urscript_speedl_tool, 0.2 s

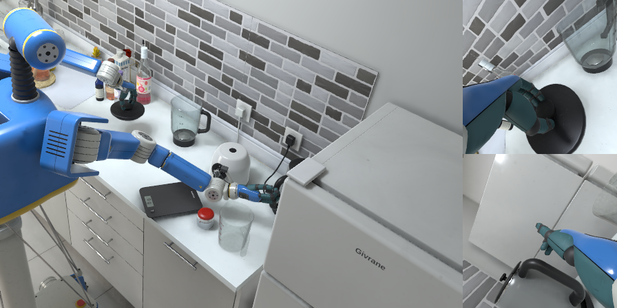R 295 1112 1304, 86 -26 43, 45 0 -89, 0, tips 64 96 80, 23 81 105, 5 84 111. L -317 1127 1760, 0 100 0, -45 0 -89, 43, tips 16 -17 124, 22 -75 125, 4 -75 125. Base. Camera 1292, 7 60 79, 99 -12 0

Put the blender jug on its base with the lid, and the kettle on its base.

speedl(in_tool([0.000, 0.000, 0.000, 0.00, 0.00, 0.00]), a=5) # right
rq_move(255) # right
set_thumb([0.000, 0.000, 0.000]) # right
set_index([0.000, 0.000, 0.000]) # right
set_middle([0.000, 0.000, 0.000]) # right
speedl(in_tool([0.079, -0.116, -0.177, 0.00, 0.00, 0.00]), a=5) # left
rq_move(181) # left
set_thumb([0.000, 0.000, 0.000]) # left
set_index([0.000, 0.000, 0.000]) # left
set_middle([0.000, 0.000, 0.000]) # left
set_base([0.000, 0.000, 0.00])
